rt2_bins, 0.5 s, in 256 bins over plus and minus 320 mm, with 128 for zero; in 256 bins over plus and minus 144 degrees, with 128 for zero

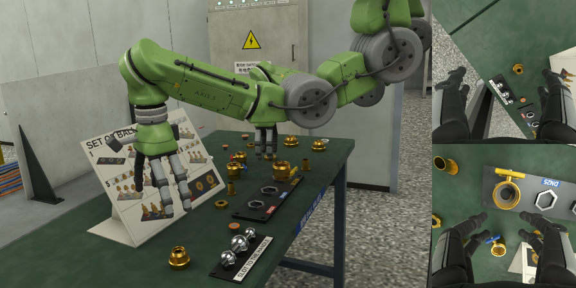R 429 -169 107, -1 0 -100, -19 98 0, 54, tips 19 -35 146, 18 35 146, -18 35 146, -18 -35 146. L 413 433 215, 0 0 -100, 86 -51 0, 126, tips 18 74 147, 18 -74 147, -18 -74 147, -18 74 147. Base. Camera -46 1013 532, 47 -83 -29, -88 -47 -8

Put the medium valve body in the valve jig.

0 173 130 121 128 128 149 144 128 128 128 128 128 128 128 128 128 128 128 128 128 128 128 128 128 128 0 128 128 128 128 128 128 128 128 128 128 128 128 128 128 128
